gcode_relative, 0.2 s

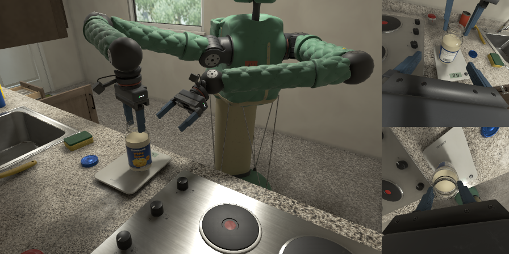R 682 -634 189, 0 1 -100, -86 -51 -1, 56. L 638 -522 167, 46 -78 -42, -86 -51 0, 110. Camera 1392 -593 556, -86 16 -48, 19 98 -2

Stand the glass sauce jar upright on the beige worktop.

T1 G91 G1 X0.2 Y0.2 Z0.0 A0.0 B0.0 C0.0 S46.4
T2 G91 G1 X0.0 Y21.9 Z11.2
